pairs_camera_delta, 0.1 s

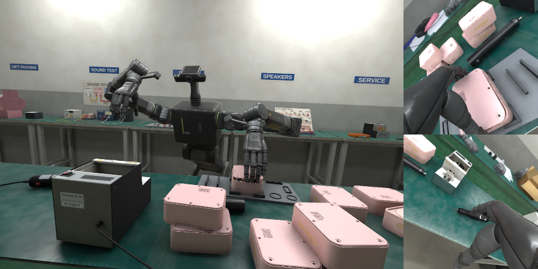R -299 -83 791, -5 98 17, -16 16 -97, 96, tips 15 -12 123, 21 106 124, 4 106 125, -13 107 122, -28 104 102. L 158 129 666, -7 98 17, 18 -16 97, 96, tips 14 21 118, 21 -115 119, 4 -116 120, -12 -115 118, -28 -107 100. Base. Camera 303, 5 -98 -17

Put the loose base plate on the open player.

R: position x=+0 y=+0 z=+0 thumb thumb_x=+0 thumb_y=+0 thumb_z=+0 index index_x=+0 index_y=+0 index_z=+0 middle middle_x=+0 middle_y=+0 middle_z=+0 ring ring_x=+0 ring_y=+0 ring_z=+0 little little_x=+0 little_y=+0 little_z=+0 | L: position x=+0 y=+4 z=+0 rotation rx=+0.0 ry=-0.1 rz=+0.1 thumb thumb_x=+0 thumb_y=-3 thumb_z=+1 index index_x=+0 index_y=+3 index_z=+1 middle middle_x=+0 middle_y=+1 middle_z=+0 ring ring_x=+0 ring_y=+3 ring_z=+1 | base forward=+0 left=+0 turn_left=+0.0
